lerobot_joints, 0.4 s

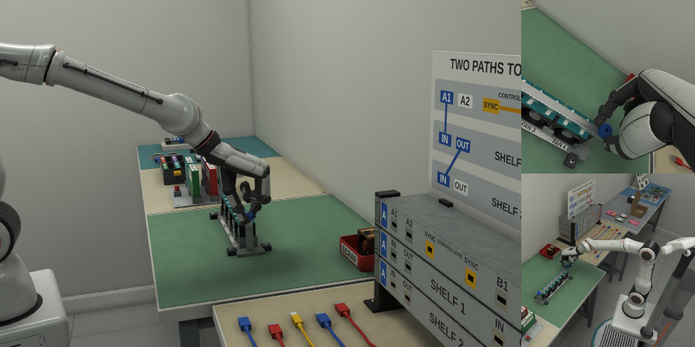R joints 11 -1 117 -8 29 -6, 618 -88 102, 4 0 -100, 98 -21 4, 0, tips 5 52 176, 38 79 177, 9 62 100, -14 58 89, -30 57 80. Torso joints 407. Base. Camera 120 -1239 530, 41 88 -25, 90 -43 -4
{"j1.pos": 11.1, "j2.pos": -1.0, "j3.pos": 116.7, "j4.pos": -8.0, "j5.pos": 29.0, "j6.pos": -5.9, "grip.pos": 0, "thumb_x.pos": 5.1, "thumb_y.pos": 52.4, "thumb_z.pos": 175.9, "index_x.pos": 38.0, "index_y.pos": 79.0, "index_z.pos": 177.4, "middle_x.pos": 9.5, "middle_y.pos": 62.1, "middle_z.pos": 100.1, "ring_x.pos": -13.9, "ring_y.pos": 58.1, "ring_z.pos": 89.3, "little_x.pos": -30.4, "little_y.pos": 57.4, "little_z.pos": 80.1, "t1.pos": 407.1, "forward.pos": 0.0, "left.pos": 0.0, "turn_left.pos": 0.0}

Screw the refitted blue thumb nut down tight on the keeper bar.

{"j1.pos": 11.1, "j2.pos": -1.0, "j3.pos": 116.7, "j4.pos": -8.0, "j5.pos": 28.9, "j6.pos": -5.8, "grip.pos": 0, "thumb_x.pos": 17.6, "thumb_y.pos": 58.8, "thumb_z.pos": 174.8, "index_x.pos": 31.2, "index_y.pos": 72.5, "index_z.pos": 174.4, "middle_x.pos": 9.5, "middle_y.pos": 62.0, "middle_z.pos": 99.2, "ring_x.pos": -14.0, "ring_y.pos": 58.2, "ring_z.pos": 89.5, "little_x.pos": -30.2, "little_y.pos": 57.5, "little_z.pos": 79.6, "t1.pos": 407.1, "forward.pos": 0.0, "left.pos": 0.0, "turn_left.pos": 0.0}
